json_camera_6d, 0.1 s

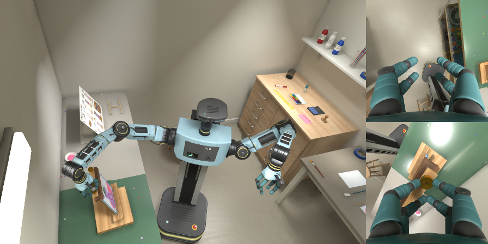R -473 345 1252, 6 60 80, -57 68 -46, 19, tips 18 -18 130, 19 17 131, -19 6 128, -19 -6 128. L 409 335 1212, -16 88 45, -97 -7 -22, 36, tips 19 26 131, 19 -26 131, -19 -26 131, -19 26 131. Base. Camera 1589, 12 -70 -70
{"right": {"position": [-0.473, 0.345, 1.252], "rotation": [0.821, 0.424, -0.383, -0.568, 0.680, -0.463], "gripper": 0.019, "thumb": [0.018, -0.018, 0.130], "index": [0.019, 0.017, 0.131], "middle": [-0.019, 0.006, 0.128], "ring": [-0.019, -0.006, 0.128]}, "left": {"position": [0.409, 0.335, 1.212], "rotation": [0.164, 0.471, -0.867, -0.973, -0.066, -0.220], "gripper": 0.036, "thumb": [0.019, 0.026, 0.131], "index": [0.019, -0.026, 0.131], "middle": [-0.019, -0.026, 0.131], "ring": [-0.019, 0.026, 0.131]}, "base": [0.000, 0.000, 0.000]}

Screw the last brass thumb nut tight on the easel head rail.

{"right": {"position": [-0.470, 0.342, 1.254], "rotation": [0.673, 0.565, -0.478, -0.736, 0.579, -0.352], "gripper": 0.005, "thumb": [0.018, -0.007, 0.126], "index": [0.019, -0.001, 0.124], "middle": [-0.019, -0.001, 0.124], "ring": [-0.019, 0.001, 0.124]}, "left": {"position": [0.409, 0.335, 1.212], "rotation": [0.164, 0.472, -0.866, -0.973, -0.066, -0.220], "gripper": 0.036, "thumb": [0.019, 0.026, 0.131], "index": [0.019, -0.027, 0.131], "middle": [-0.019, -0.026, 0.132], "ring": [-0.019, 0.026, 0.131]}, "base": [0.000, 0.000, 0.000]}
